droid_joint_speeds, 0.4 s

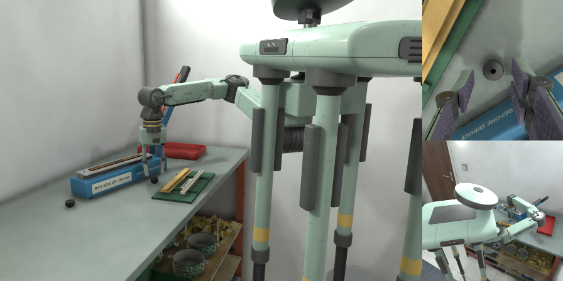R joints -1 107 -86 113 -72 87 -65, 452 382 52, 0 0 -100, 2 100 0, 40. Torso joints 597. Base. Camera -693 552 436, 92 -30 -24, -31 -95 1

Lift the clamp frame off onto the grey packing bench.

[-0.20, 0.15, 0.22, -0.45, 0.20, 0.30, 0.73, 0.49, 0.002, 0.000, 0.000, 0.000]
